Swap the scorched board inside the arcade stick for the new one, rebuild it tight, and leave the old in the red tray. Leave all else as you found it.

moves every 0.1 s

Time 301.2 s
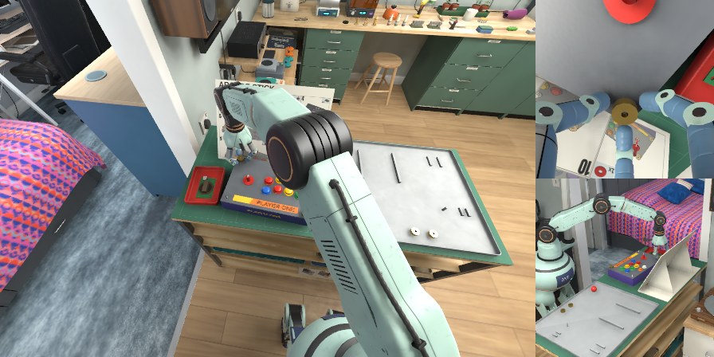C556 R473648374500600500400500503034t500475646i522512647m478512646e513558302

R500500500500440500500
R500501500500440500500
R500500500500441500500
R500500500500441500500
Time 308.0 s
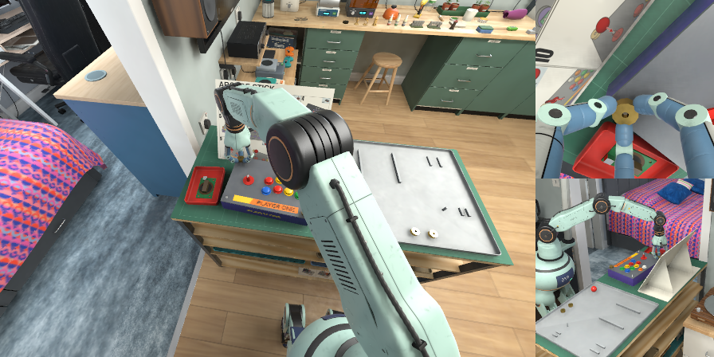C556 R473649374500600500493500400019t500483646i516509646m484508646e513558302

R500499500500560500500
R500499500500560500500
R500499500500560500500
R500499500499560500500
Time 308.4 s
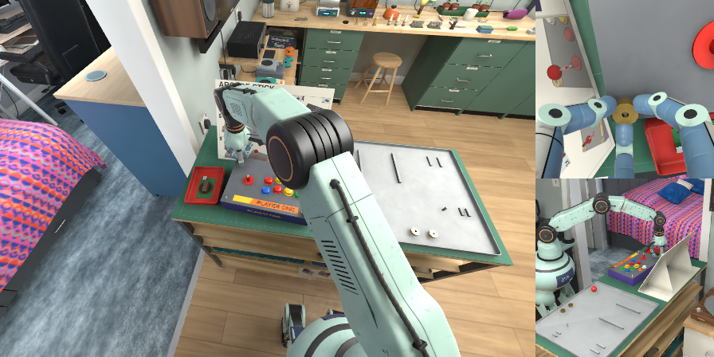C556 R473649374500600501418501443019t500483646i516509646m485508646e513558302

R500499500499560500500
R500499500500560500500
R500499500500560500500
R500499500500559500500
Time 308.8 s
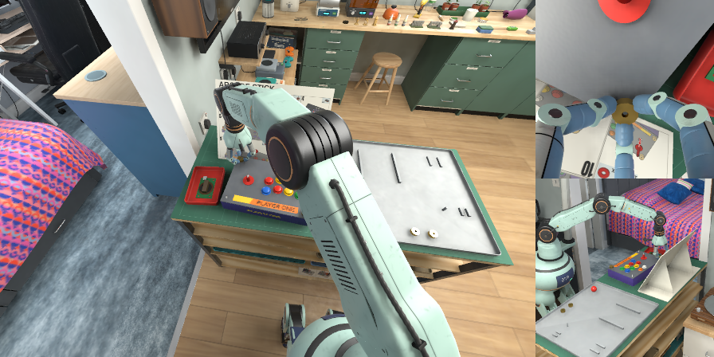C556 R473649374501600500404501529019t500483646i516508646m485508646e513559302

R500499500500560500500
R499499500500561500500
R499499500500561500500i483493491
R499499500500560501500
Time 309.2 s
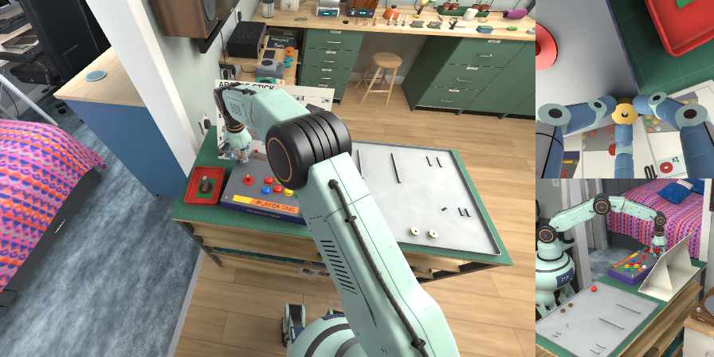C556 R473649374501600500464501593019t500482646i516508646m485508646e513559303

R499499500500559501500
R499499500500560500500
R499499501500560500500
R499499501500560500500
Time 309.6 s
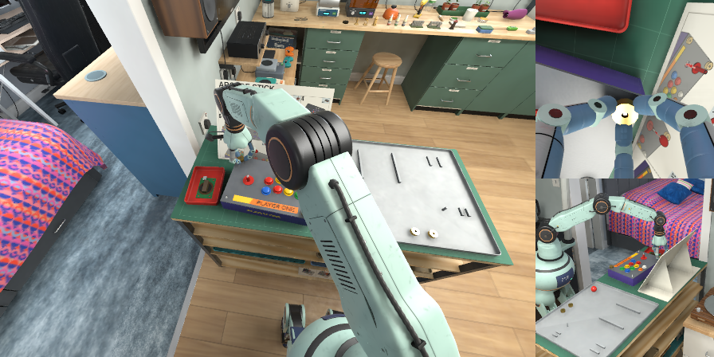C556 R473649374500600500550500587019t500483646i515509646m484508646e513559303

R500499501500559500500
R500499501500559500500
R500499501500560500500t500509496i488494494m512495494
R500499501500561500500t500503499i496498498m504498498
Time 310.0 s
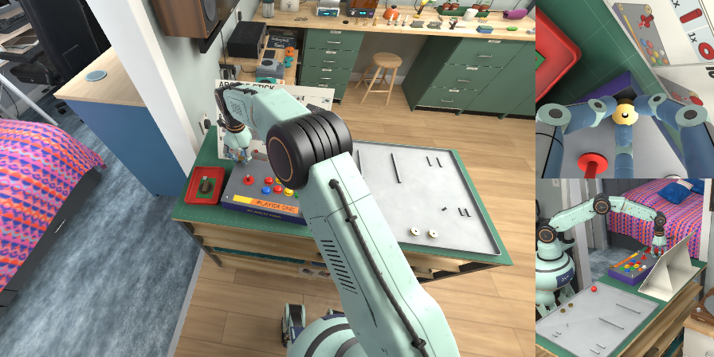C556 R473649374500600499599500516019t500483646i515509646m484508646e513559303

R500499501501553500500t500499500i501501500m499500500
R500499501501510500500t500497500i502502500m497501500
R500500500500466500500t500495500i504503500m496501500
R500501500500444500500t500494500i505503500m496503500
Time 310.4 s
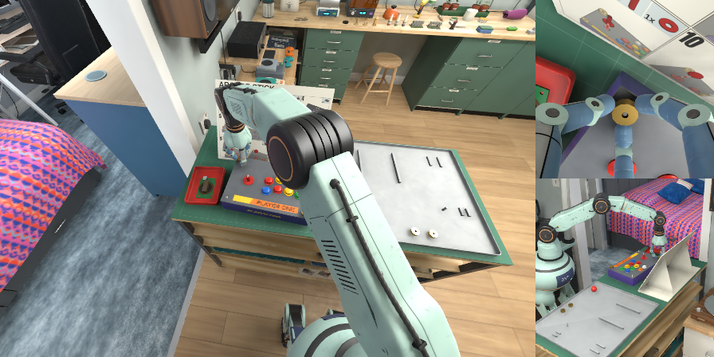C556 R473649374500600500600500497026t500479646i518511646m481510646e513559303

R500501500500440500500i504502500
R501500500500440500500
R500500500500440500500
R500500500500441500500
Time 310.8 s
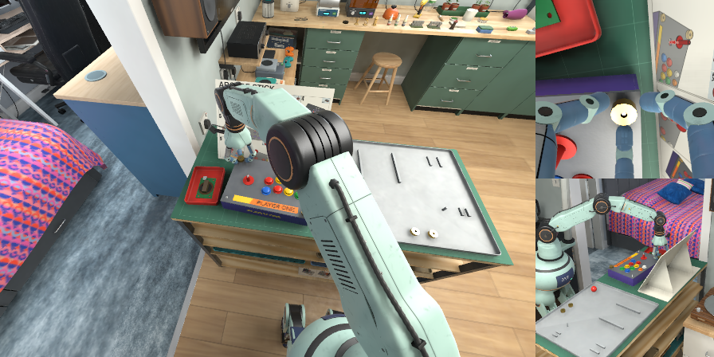C556 R473649374500600500565500576034t500475646i521513646m478512647e513559303

R500500500500440500500t500504500i496497500m504498500
R500499500500439500500
R500500500501444500500m505498500
R500500500500465500500t500504500i496498500m505498500
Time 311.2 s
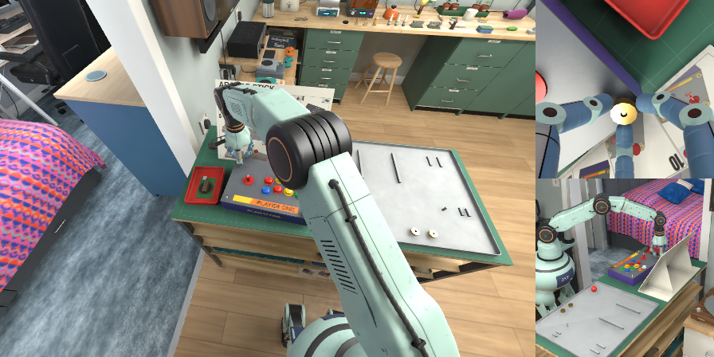C556 R473649374500600500482500598026t500479646i518510646m481511647e513559302

R500500500500488500500m504498500
R500500500500498500500t500504500
Rt500502499i495497498m505497498
R500500500500504500500t500507496i489493494m511493494
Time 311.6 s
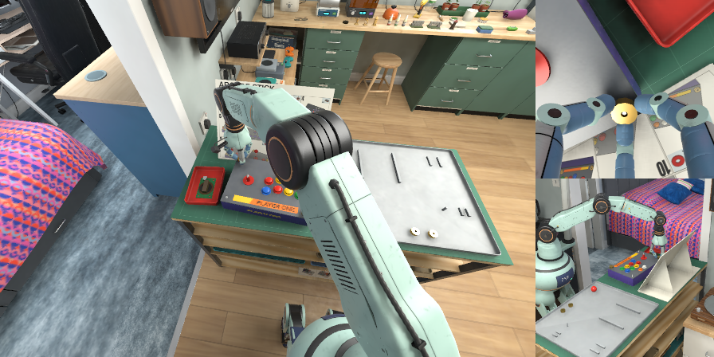C556 R473649374500600500471500596022t500481647i517510647m484510647e513559303

R500501500500520500500t500514493i481489488m519489488
R500501500500536500500t500516492i479488487m520488487
R500500500500539500500t500517491i477488485m521486485
R500500500500535500500i476489485
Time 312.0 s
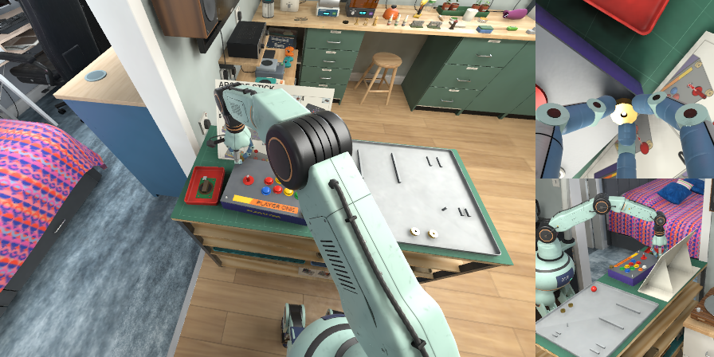C556 R473649374501600500514500599019t500482645i516507646m488510645e513559303

R499500500500529500500m519484486
R499500500500524500500t500517491m518483486
R499500500500522500500t500520489i473488482m521481483
R499500500500521500500t500522487i470487479m523479480
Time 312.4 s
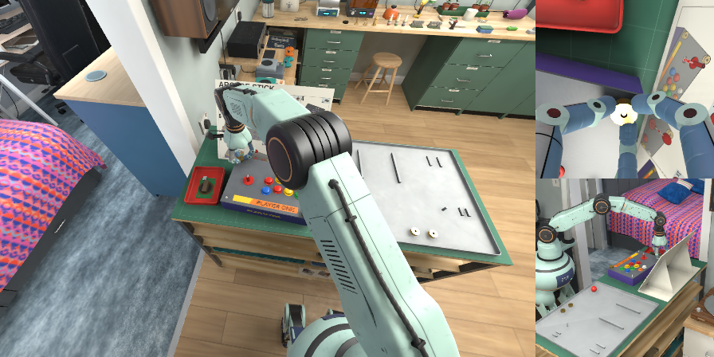C556 R473649374500600500550500587018t500482645i516507645m488511645e513559303

R499500500500521500500t500525485i467486476m526477477
R499500500500520500500m525476477
R499499500500516500500i467487476m524475477
R499499500500511500500m524474477
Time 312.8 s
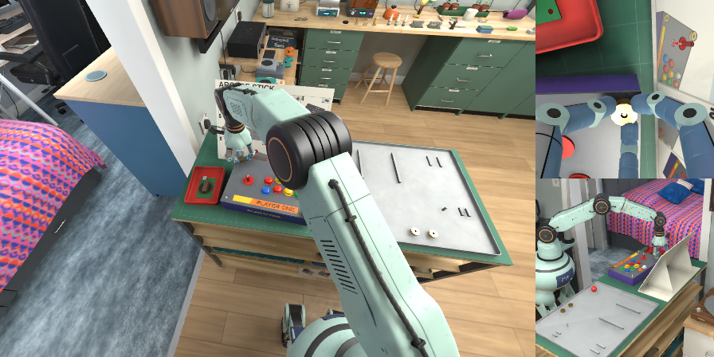C556 R473649374500600500572500569018t500482645i516506645m489512645e513559303

R499499500500508500500
R499499500500507500500i467488476m523473477
R500500500500499500500
hold
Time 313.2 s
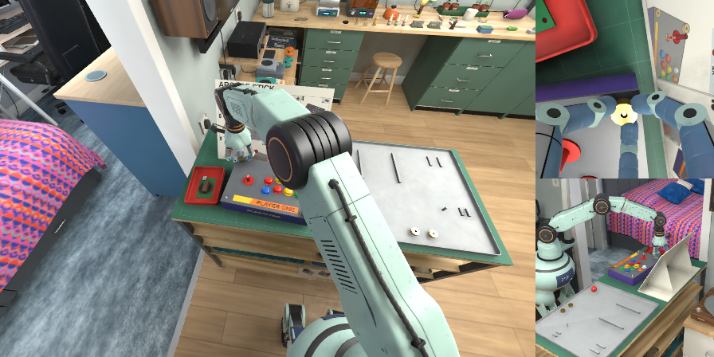C556 R473649374500600499576500565018t500482645i516507645m489512645e513559303

R499500500500498500500i466488476m522472477
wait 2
Rt500518490i476490485m516479485
Rt500505498i493497497m505493497
Rt500499500i501500500m499501500
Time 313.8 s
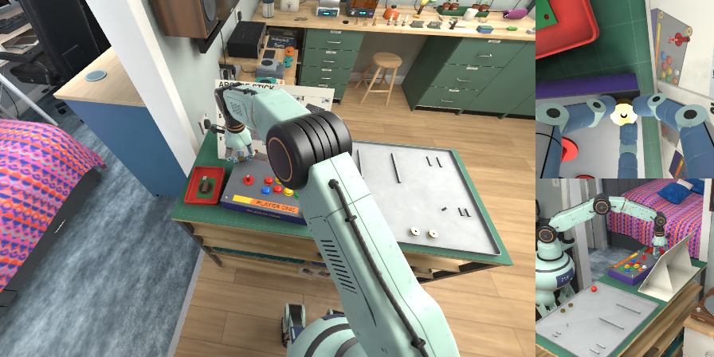C556 R473649374500600499575500566018t500482645i515508645m488511645e513559303

Rt500497500i503501500m497501500
Rt500496500i503502500m497501500
hold
Rt500499500
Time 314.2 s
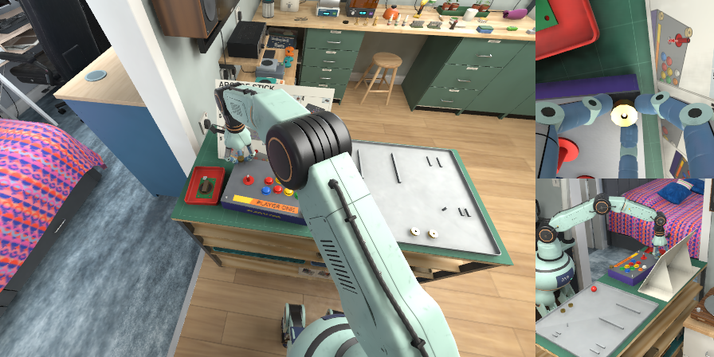C556 R473649374500600499575500566027t500477645i518510645m485514645e513559303

Rt500501500m499500500
R501498500
R502492499500498500500
R506487497500495500500t500499500i502501500m497500500
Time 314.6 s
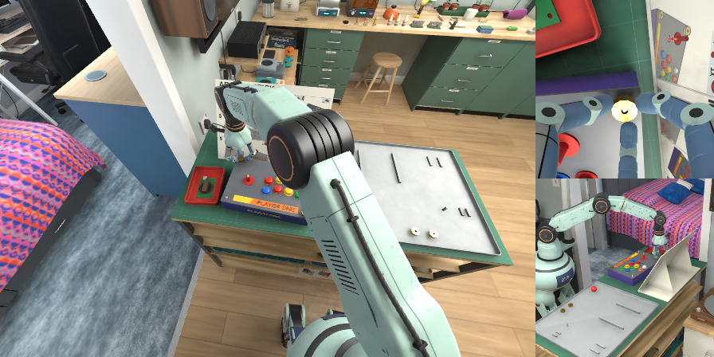C556 R473647373500600500574500568026t500478645i519510645m485514645e514558302

R517487492500492500500t500498501i502502501m495500501
R531490487500490500500t500497501i503502501m495499501
R543494482500489500500m496499501
R550497477500489500500
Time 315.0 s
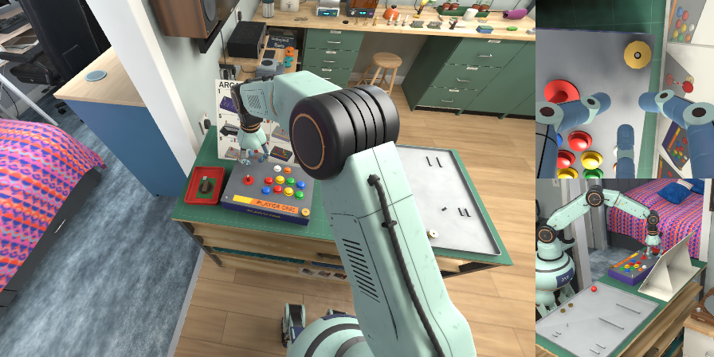C556 R488644367500600500563500578033t500476646i521512646m479513646e521546298

R554499476500489500500t500499500
R554500476500489499500
R553500476499489499500
R553499476499489499500m499500500
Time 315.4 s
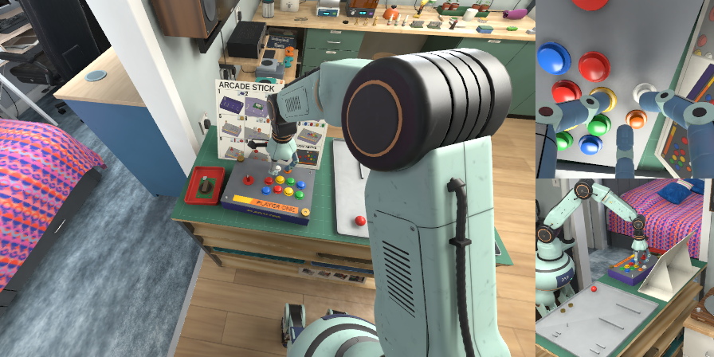C556 R511644356500600500549500587034t500475646i522512646m479512646e533532291

R553499476500489499500
R554500476500489500500
R554500476499489500500
R553500477499489499500
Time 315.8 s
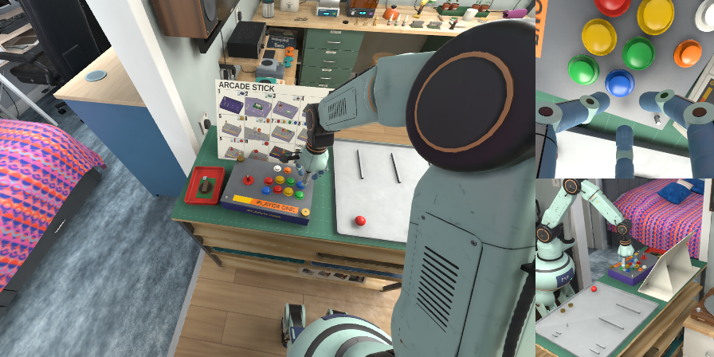C556 R535644346500600500533500594034t500475646i522512646m478513647e544524283

R554501476499489499500
R553502476500490499500
R553504476500490499500
R553505477500489499500
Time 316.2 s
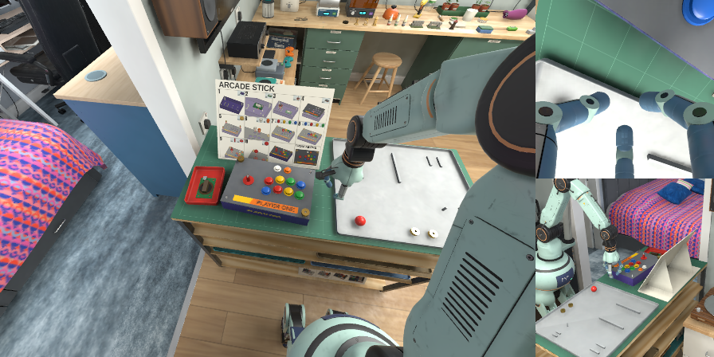C556 R558645335500600500517500598034t500475646i522512646m478513647e554519277

R553506477499489499500
R553507477499489499500
R554507476500489499500
R554507476500489499500
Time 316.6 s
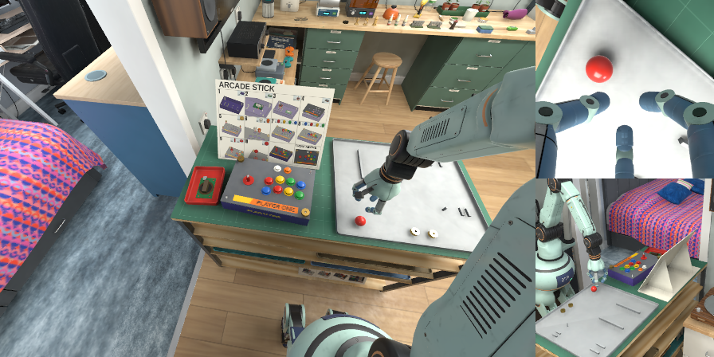C556 R581648325500600500501500600034t500475646i522512646m478513647e563518273

R553507476500489499500
R553508476500489499500
R554507476499489499500
R552507477499489499500
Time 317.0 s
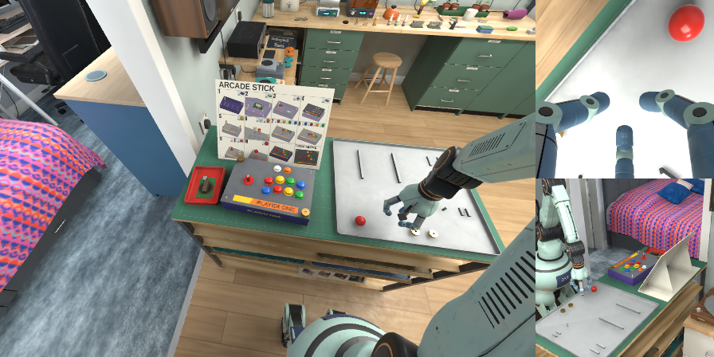C556 R604651315500600500484500599034t500475646i522512646m478513647e573519272

R546506480500489499500
R537506484500489499500
R526506490500492499500
R516507494499494499500
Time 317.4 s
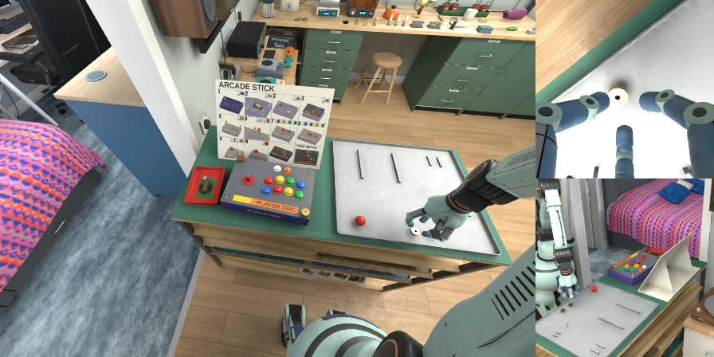C556 R618653309500600500470499596034t500475646i522512646m478513647e581521271

R507504498
hold
R500500500
hold
R500501500
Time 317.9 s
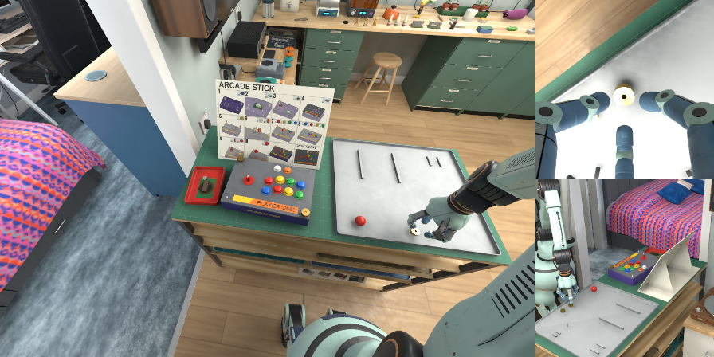C556 R619654308500600500469500595034t500475646i522512646m478513647e582522272

R500506499500497500500
R499512499500494500500
R499514499500492500500
R500514499500491500500
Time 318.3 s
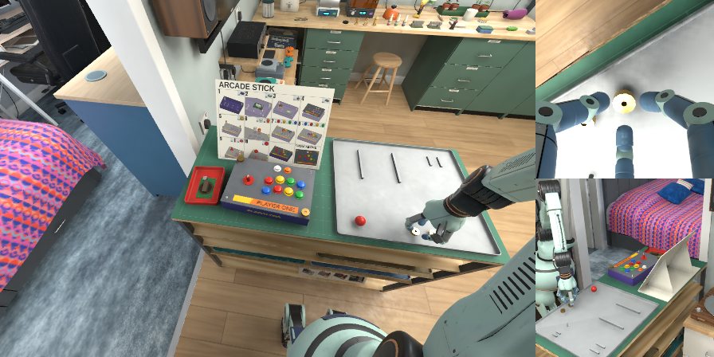C556 R619658308500600500462500592034t500475646i522512646m478513647e584524273

R500512499500492500500
R500510500501494500500t500504500i496498500m504498500
R500506500
R500504500500499500500t500504500i496498500m504498500
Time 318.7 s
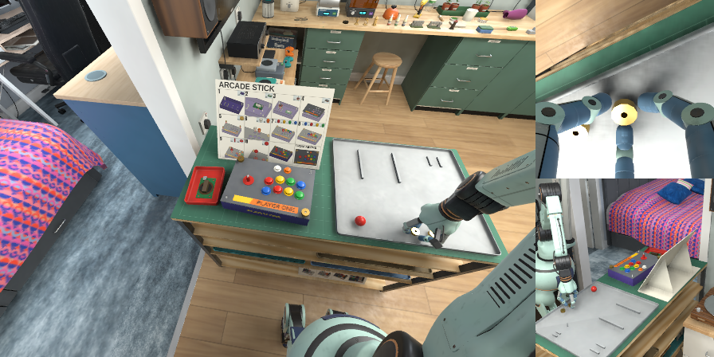C556 R619662308500600500454500589029t500478646i519511646m480511647e586526275

Rt500504500i496498500m504498500
Rt500504500i496498500m501500500
Rt500501500i497498499m503498499
Rt500504498i493496496m508495496
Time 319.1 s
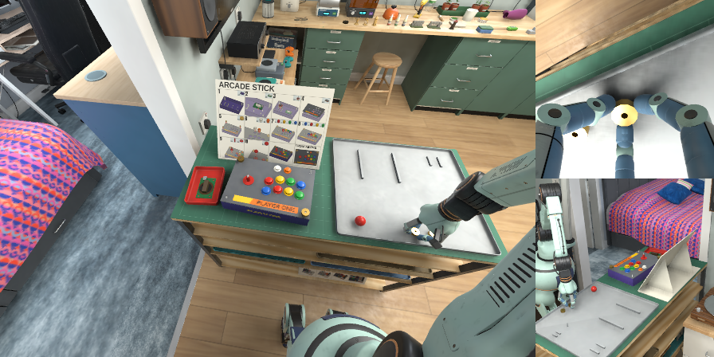C556 R619663308500600500453500588023t500481647i516509647m482510647e586527276

R500498500500499500500t500507496i490494494m512493494
R500490500500493500500t500508496
R497481501500486500500
R488474502500478500500
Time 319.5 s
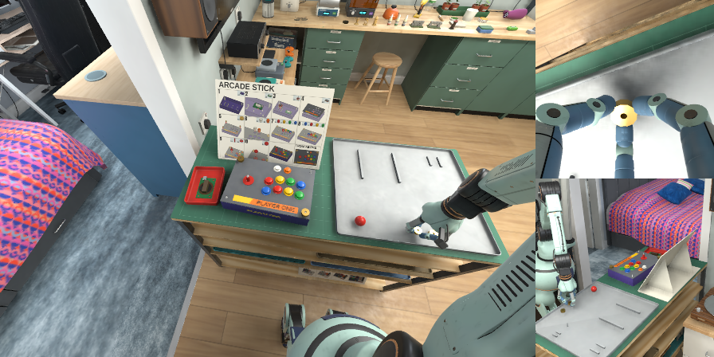C556 R618659308500600500444500583020t500481646i515509645m484509646e584524274

R477472504500472500500t500508496
R461478507500470500500i490494495m511494494
R448488509500470500500t500509496m512493494
R442492510499470500500t500510496i488493494m513492493
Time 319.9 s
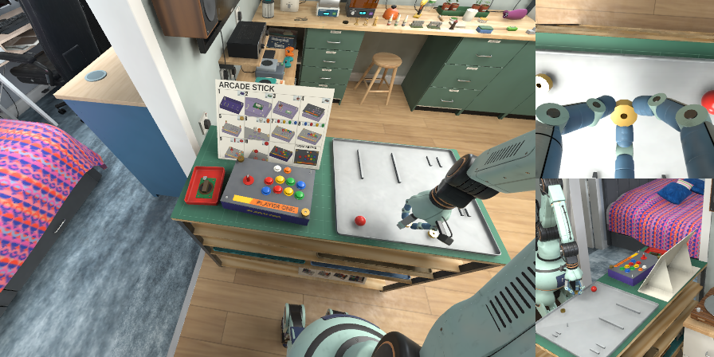C556 R603650311501600500414500551020t500482645i515509645m484509646e572517269

R442493509499470500500t500511495i487492493m514492492
R442493509500470501500
R442493510500470501500
R441493510500470501500m513492493
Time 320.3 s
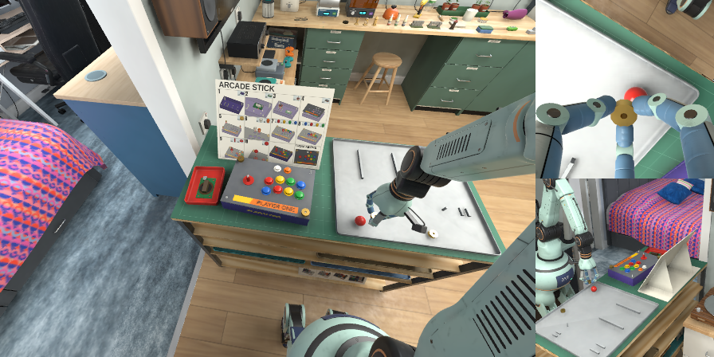C556 R578646314501600500400501509020t500482645i515508645m484509645e561514266

R441494510500470501500
R442494510500470501500
R441493510500470502500
R442494510500471502500
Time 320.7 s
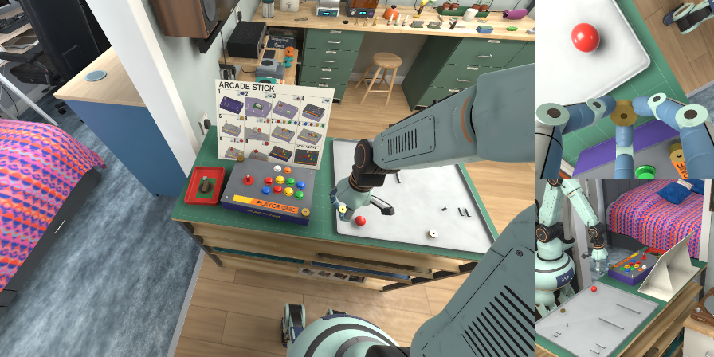C556 R553644318501600500407501464020t500482645i515508645m484509645e553513265

R441495510500470501500
R441497510500470501500
R441498511500470501500
R441499510499470501500
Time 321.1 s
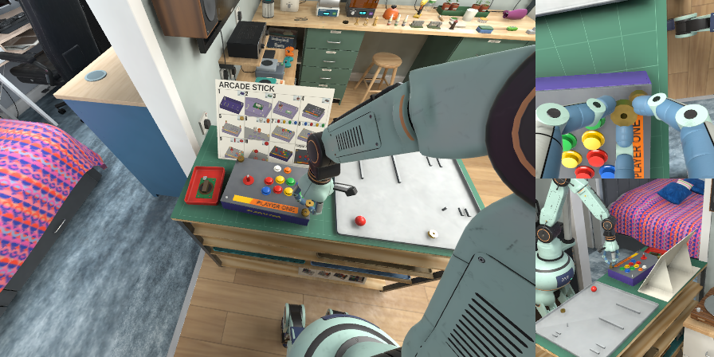C556 R528642323501600500432501427020t500482645i515508645m484509645e544514268

R441499510500470501500
R441500510500469501500
R441499510500470501500
R441499510500470501500
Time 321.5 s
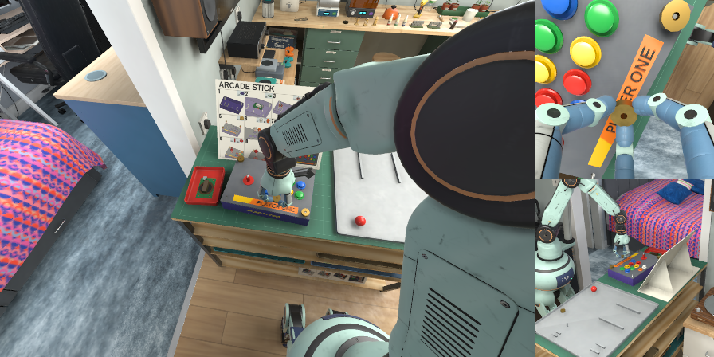C556 R502641327501600500471501404020t500482645i515508645m484509645e533518273

R441499510500470501500
R442500510500471501500
R443500510500470501500
R450499508500470501500
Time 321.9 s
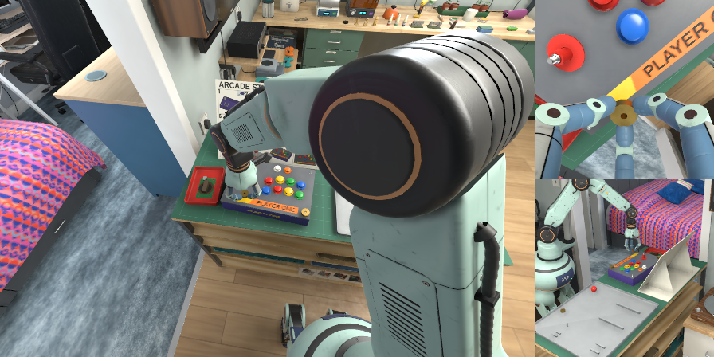C556 R477641331501600500516500401020t500482645i515508645m484509645e521526278

R460499507500471501500
R472500505500477501500
R482500503500484501500
R491500501500492501500
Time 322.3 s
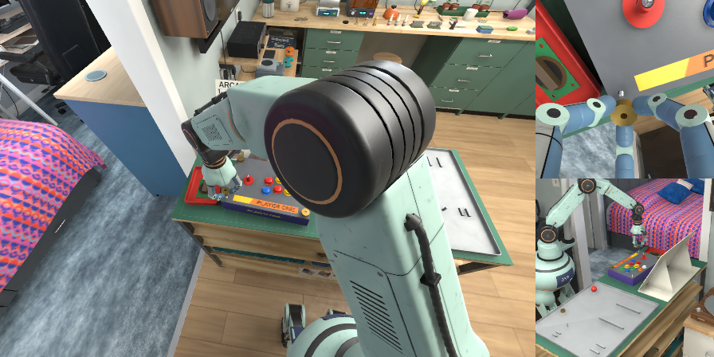C556 R464640333501600500549500413020t500482645i515508645m484509645e514531280

hold
hold
hold
R501501500i488491493m512491493
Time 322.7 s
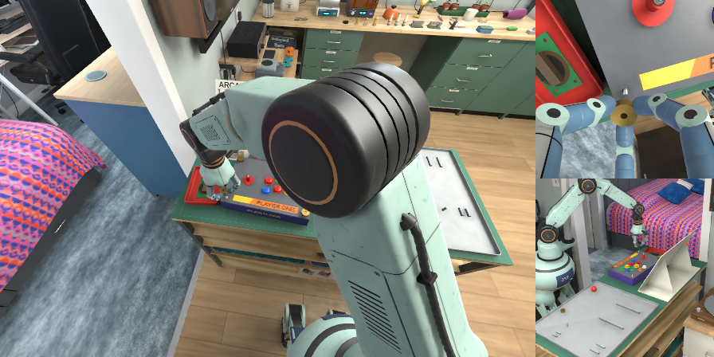C556 R463641333500600500551500414020t500482645i515508645m484509645e513531280

R501503500
R501505500
R501506500
R501506500
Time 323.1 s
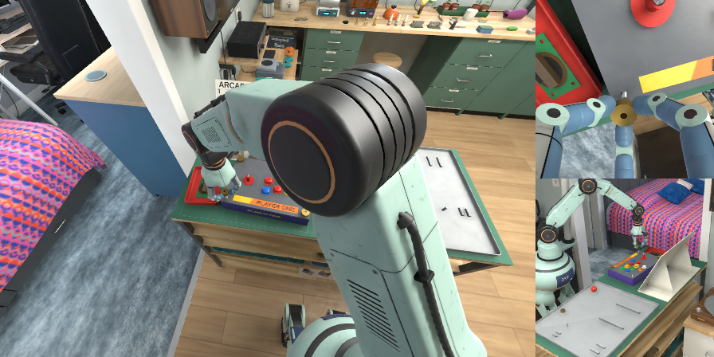C556 R464642333500600500550500414020t500482645i515508645m484508645e513532281

R500505500
R500505500
R500506501
R500506501
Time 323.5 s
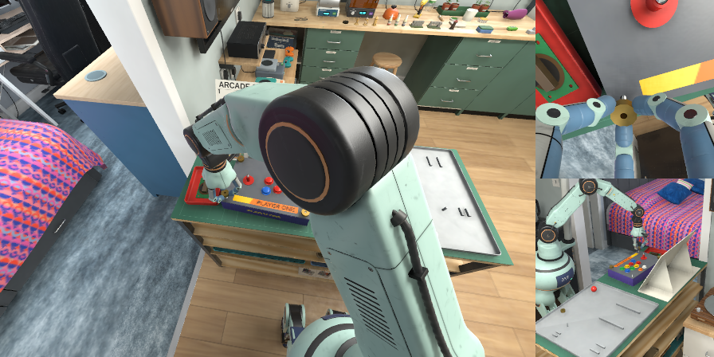C556 R464645333500600500550500414020t500482645i515508645m484508645e513533282

R500505500
R500505499
R500505500
R500504500
